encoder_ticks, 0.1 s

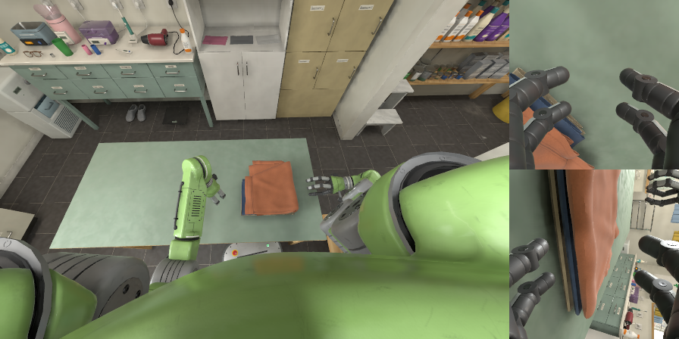R joints 61 16 31 9 104 -151 -82, 331 -339 91, 17 93 -34, 6 33 94, 80, tips 18 -48 147, 18 48 147, -18 48 147, -18 -48 147. L joints -15 -34 55 83 132 131 6, 374 119 132, 0 1 -100, 77 63 0, 44, tips 18 30 147, 18 -30 147, -18 -30 146, -18 30 146. Torso joints 842. Base. Head -12 63. Camera 94 -15 869, 44 -9 -89, -20 -98 0
2743,2230,2402,2145,3232,326,1116,80,18,-48,147,18,48,147,-18,48,147,-18,-48,147,1878,1660,2674,2994,3549,3542,2121,44,18,30,147,18,-30,147,-18,-30,146,-18,30,146,842,0,0,2048,1916,2764

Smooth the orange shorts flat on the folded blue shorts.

2779,2273,2340,2116,3234,292,1093,80,18,-48,147,18,48,147,-18,48,147,-18,-48,147,1877,1660,2674,2993,3549,3542,2121,44,18,30,147,18,-31,147,-18,-30,146,-18,30,146,842,0,0,2048,1916,2764
